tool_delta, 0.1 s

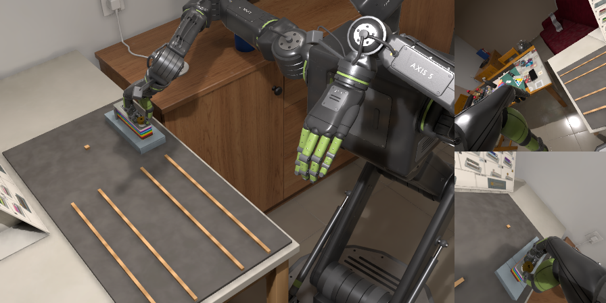R -288 1017 1325, 0 100 1, -85 0 53, 16, tips 14 31 124, 24 63 125, 5 62 125, -10 43 56, -22 42 51. L 126 755 857, 0 100 0, 67 0 74, 96, tips 15 12 123, 21 -106 124, 4 -106 125, -13 -107 122, -28 -104 102. Base. Camera 1945, -4 65 76, 100 6 0

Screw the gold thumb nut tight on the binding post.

R500500500500500500504t500497500i500504500m500503500r500500500l500500500 L500500500 B500500500
